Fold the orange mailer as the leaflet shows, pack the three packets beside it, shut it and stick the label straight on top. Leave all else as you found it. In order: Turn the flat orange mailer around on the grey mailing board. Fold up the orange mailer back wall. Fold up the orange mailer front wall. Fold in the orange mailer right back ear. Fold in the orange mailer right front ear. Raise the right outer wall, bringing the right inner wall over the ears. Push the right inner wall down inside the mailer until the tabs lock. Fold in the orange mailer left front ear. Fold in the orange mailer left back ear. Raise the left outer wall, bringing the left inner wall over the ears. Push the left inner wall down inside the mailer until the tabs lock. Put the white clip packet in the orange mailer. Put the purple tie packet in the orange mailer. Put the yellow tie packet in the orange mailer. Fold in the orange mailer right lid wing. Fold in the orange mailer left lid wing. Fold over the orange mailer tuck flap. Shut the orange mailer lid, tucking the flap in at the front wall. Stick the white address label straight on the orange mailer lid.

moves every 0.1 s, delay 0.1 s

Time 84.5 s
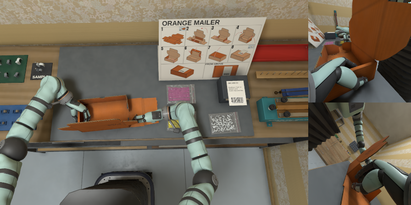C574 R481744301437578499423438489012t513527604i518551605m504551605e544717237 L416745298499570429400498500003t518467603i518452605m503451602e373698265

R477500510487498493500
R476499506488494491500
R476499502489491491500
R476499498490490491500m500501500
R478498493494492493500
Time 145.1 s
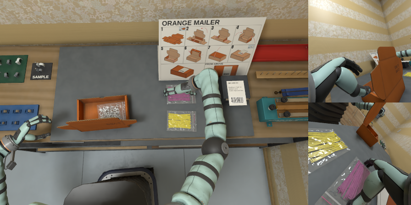C574 R528751333501600500400501499080t512469589i518610589m503610591e551699264 L397709286579558521480555419042t513488604i518434605m503433605e355728193

hold
R500499499
Rt500502502i500498502m500497502
Rt500508507i500492507m500492507
Rt500511509i500489509m500488509
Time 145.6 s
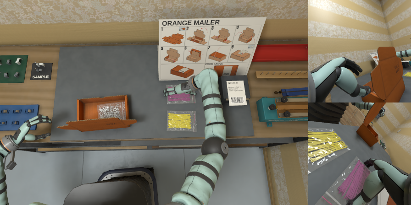C574 R528751333501600500400501499080t513470590i518609591m503610591e550699264 L397709286579558521480555419042t513488604i518434605m503433605e355728193

Rt500511508i500488509m500487509
Ri500486509m500485509
Rt501499500i500484509m500484509
Rt501495495i500480507m500483508
Ri499491504m500481506
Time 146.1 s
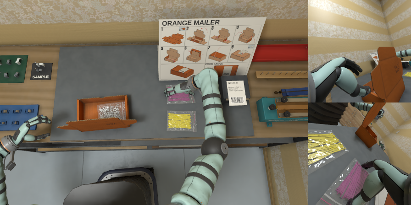C574 R527750333499600501400499499080t513475595i518598600m504604600e550698264 L396709286579558521481555419042t513488604i518434605m503433605e355728193

Rm500480505
Ri500498501
Ri500497501
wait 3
Ri500498501m500484504
Rt500503502i500495502m500491502
Rt500507505i500491503m500489503
Rt500509506i499488504m500487503
